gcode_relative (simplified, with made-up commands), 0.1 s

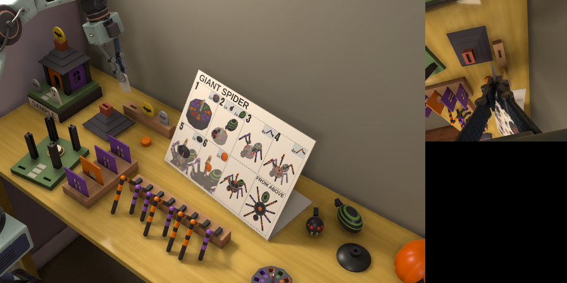R 652 79 179, -2 -34 -94, 100 -7 1, 4. Base. Camera -306 -869 1131, 61 40 -68, 55 -84 0

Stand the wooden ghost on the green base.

G91 G1 X-22.2 Y1.1 Z1.9 A0.1 B-0.2 C0.5 S0.0
